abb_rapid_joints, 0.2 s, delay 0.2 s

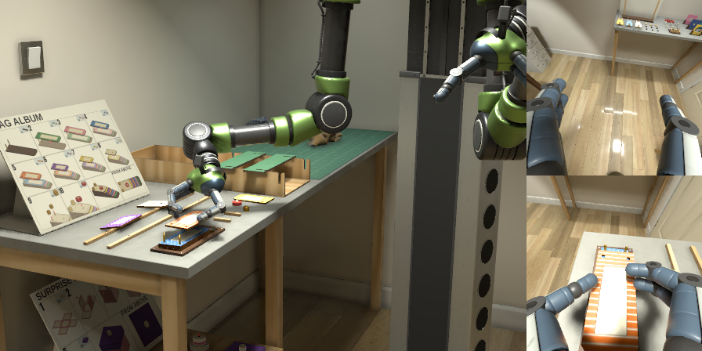R joints 32 -3 90 55 -97 9, 521 -289 58, 76 26 -59, 43 -89 15, 39, tips 0 -30 130, 12 22 128, -12 32 131. L joints 43 3 142 57 -97 82, 490 418 395, 76 31 -57, 38 -92 1, 126, tips 0 75 145, 12 -74 147, -12 -74 147. Torso joints 696. Base. Camera 1527 956 547, -69 -68 -24, -70 71 0
T_ROB_R: MoveAbsJ [32.3,-3.3,89.6,55.5,-96.9,9.4], vmax, fine, tool0;
T_ROB_R: g_MoveTo 39.3;
T_ROB_R: Set_thumb [0.0,-29.7,129.5];
T_ROB_R: Set_index [11.5,21.9,128.2];
T_ROB_R: Set_middle [-11.5,31.5,130.7];
T_ROB_L: MoveAbsJ [42.8,2.7,141.6,56.6,-97.5,81.9], vmax, fine, tool0;
T_ROB_L: g_MoveTo 126.1;
T_ROB_L: Set_thumb [0.0,75.2,145.4];
T_ROB_L: Set_index [11.5,-74.1,146.5];
T_ROB_L: Set_middle [-11.5,-74.1,146.5];
Set_torso [695.9];
Set_base [0.0,0.0,0.0];

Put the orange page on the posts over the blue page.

T_ROB_R: MoveAbsJ [29.3,0.0,85.6,56.2,-94.9,9.7], vmax, fine, tool0;
T_ROB_R: g_MoveTo 24.6;
T_ROB_R: Set_thumb [0.0,-22.1,127.0];
T_ROB_R: Set_index [11.5,21.8,127.9];
T_ROB_R: Set_middle [-11.5,19.1,126.2];
Set_base [-0.1,-0.1,0.0];
